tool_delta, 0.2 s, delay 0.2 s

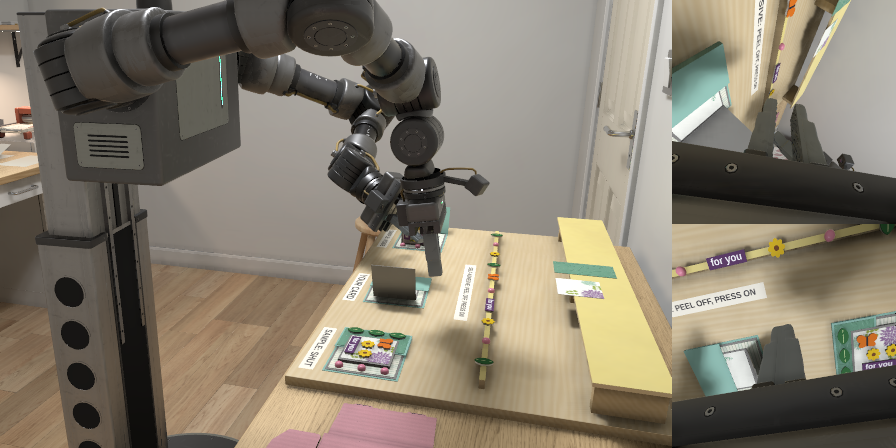R 158 362 915, 17 98 -4, -25 0 -97, 0. L 159 358 1089, 62 40 -68, 45 -89 -12, 16. Base. Camera 474, 0 30 95, 100 0 0

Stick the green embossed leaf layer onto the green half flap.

R500500500 L564554562501499500500 B500500500
